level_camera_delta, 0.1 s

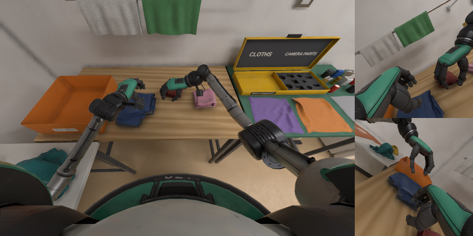R -46 473 429, -34 94 0, -94 -34 3, 35, tips 15 22 124, 21 72 125, 4 72 125, -12 72 122, -28 73 109. L -165 401 398, 20 85 49, -1 50 -87, 37, tips 15 -21 124, 21 -73 125, 4 -73 125, -13 -73 122, -27 -75 110. Base. Head 0 54. Camera 570, 0 84 54, 100 0 0

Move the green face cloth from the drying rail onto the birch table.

R503496500500503501506t500494500i500506500m500506500r500507500l500507500 L500495502501500500505t500505500i500495500m500495500r500495500l500494500 B500500500
